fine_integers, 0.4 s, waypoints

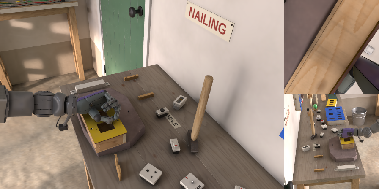R 728 -66 103, 51 -84 -15, 86 52 2, 0, tips 17 42 102, 20 51 102, 5 37 110, -8 30 73, -17 28 65. Base. Camera 543 -547 601, 37 69 -62, 89 -45 3
72800,-6612,10343,8922,15437,-7326,0,1745,4153,10226,2001,5116,10197,504,3733,10980,-799,2994,7287,-1739,2830,6538,0,0,0

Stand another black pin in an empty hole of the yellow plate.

72846,-6638,9988,8913,15437,-7332,0,1815,4339,10147,2070,4914,10044,498,3632,10781,-811,2991,7233,-1678,2839,6563,1,6,0
